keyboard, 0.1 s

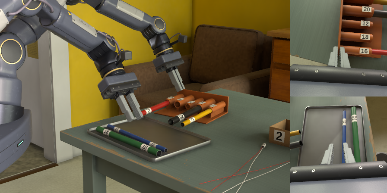R -29 392 1267, 44 77 -47, -71 -2 -70, 22. L 119 396 1604, 40 87 -29, -58 0 -81, 5. Camera 1236, 0 26 97, 100 0 0

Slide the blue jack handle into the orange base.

R> a1 f3 s4 e2 l1 L> x4
